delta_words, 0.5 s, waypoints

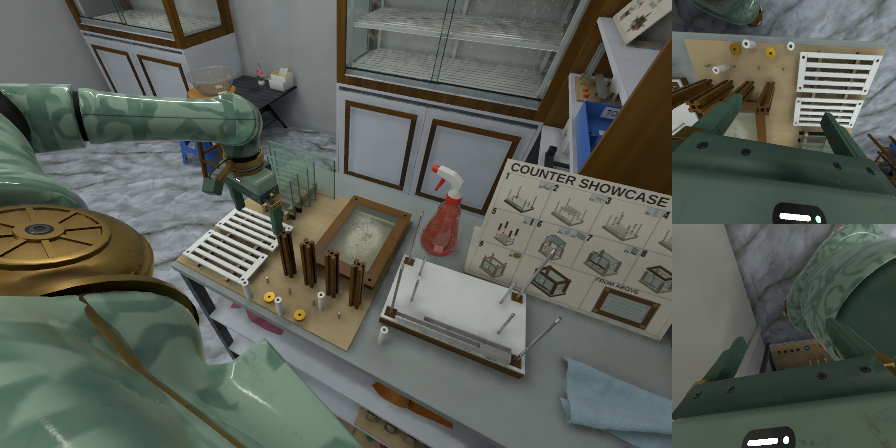R 158 877 -283, 1 100 1, -91 1 42, 110. L -164 438 465, 0 100 -1, -78 1 63, 110. Base. Camera 1518, 0 71 71, 100 0 0

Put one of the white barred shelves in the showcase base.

L left 87 down 56 away 36 cw 43 B500500500
